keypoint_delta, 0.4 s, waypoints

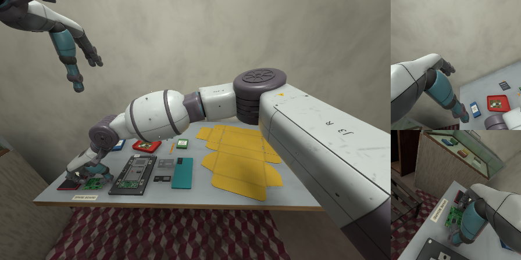R -387 436 321, -2 100 0, -100 -2 -4, 30, tips 24 23 134, 25 93 136, 9 54 92. L -322 56 423, -7 94 34, 13 35 -93, 119, tips 22 14 152, 30 -130 154, 6 -130 154. Base. Camera 1247, 0 52 85, 100 0 0

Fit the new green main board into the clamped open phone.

R500503500504500500495499500t500500500i500500500m500500500 L500501500 B500500500
